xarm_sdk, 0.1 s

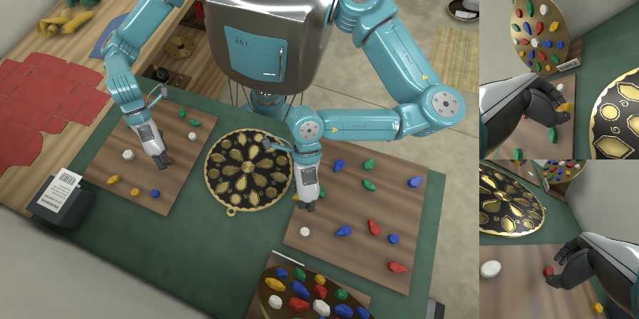R 539 -136 52, 0 0 -100, 76 65 0, 33, tips 15 22 124, 21 71 125, 4 71 125. L 513 270 58, 0 0 -100, -82 -57 0, 17, tips 15 -30 124, 21 -61 125, 4 -62 125. Base. Camera 720 236 732, -34 -22 -92, -39 92 -7
right.set_servo_cartesian([538.7, -136.3, 52.4, -179.9, -0.2, 130.6])
right.set_gripper_position(295)
right.move_thumb(15.2, 22.5, 124.5)
right.move_index(21.0, 71.0, 125.5)
right.move_middle(4.2, 70.5, 125.4)
left.set_servo_cartesian([513.1, 269.9, 57.8, -179.7, 0.1, -55.4])
left.set_gripper_position(148)
left.move_thumb(15.5, -30.1, 124.2)
left.move_index(20.9, -61.5, 125.5)
left.move_middle(4.1, -62.0, 125.4)
base.move(0.0, 0.0, 0.0)

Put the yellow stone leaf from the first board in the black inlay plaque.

right.set_servo_cartesian([538.7, -136.4, 52.4, -179.9, -0.2, 130.5])
right.set_gripper_position(292)
right.move_index(21.0, 70.2, 125.6)
right.move_middle(4.2, 70.4, 125.4)
left.set_servo_cartesian([494.1, 242.6, 57.1, -180.3, 0.2, -68.3])
left.set_gripper_position(18)
left.move_thumb(16.6, -40.1, 121.6)
left.move_index(21.1, -55.1, 123.7)
left.move_middle(4.3, -59.0, 124.2)
